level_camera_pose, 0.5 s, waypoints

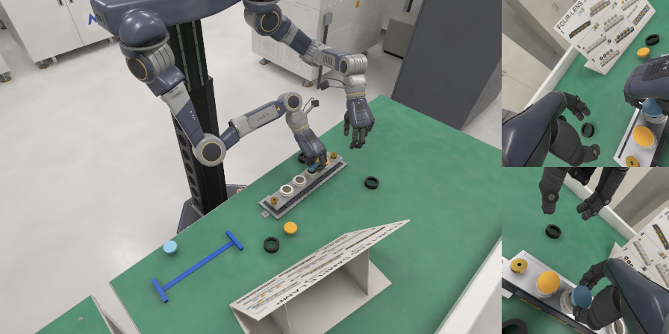R 192 821 803, 0 100 0, 66 0 -75, 34, tips 15 22 124, 24 71 126, 6 72 126, -10 42 56, -22 42 51. L 315 734 830, 0 100 1, -20 -1 98, 51, tips 15 -14 124, 24 -80 125, 6 -80 125, -10 -40 66, -21 -39 60. Base. Camera 906, -2 72 69, 100 3 0
R548705451500600500566500425034t500500500i500500500m500500500r500500500l500500500 L579684458500600501480499598051t500500500i500500500m500500500r500500500l500500500 B500500500

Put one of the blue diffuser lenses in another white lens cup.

R548708450500600500566500425020t502517496i499492498m500492498 Lt500499500
